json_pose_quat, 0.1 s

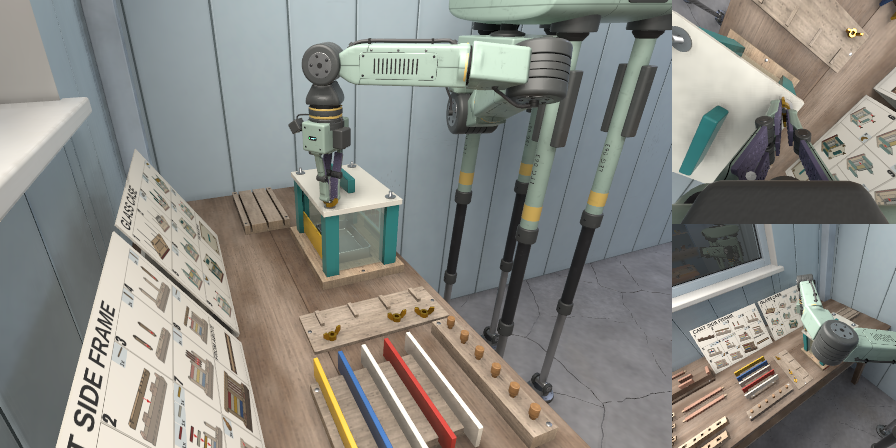R 673 141 936, 0 -1 -100, 82 57 0, 6. Base. Camera 921 868 1252, -31 -84 -45, -94 35 -1
{"arm": {"position": [0.673, 0.141, 0.936], "rotation": [0.001, 0.464, 0.886, -0.002], "gripper": 0.006}, "base": [0.000, 0.000, 0.000]}

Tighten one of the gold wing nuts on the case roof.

{"arm": {"rotation": [0.001, 0.500, 0.866, -0.002], "gripper": 0.008}}
